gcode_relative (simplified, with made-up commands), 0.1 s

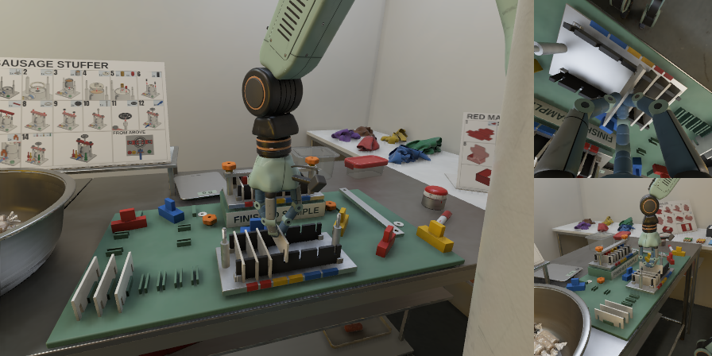R 347 75 955, -1 -5 -100, 9 99 -5, 2, tips 0 -11 147, 7 4 146, -7 4 146. Base. Camera -62 267 1225, 86 -36 -35, -38 -92 2

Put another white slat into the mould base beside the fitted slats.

G91 G1 X0.1 Y0.0 Z-2.8 A0.0 B0.0 C0.0 S0.0
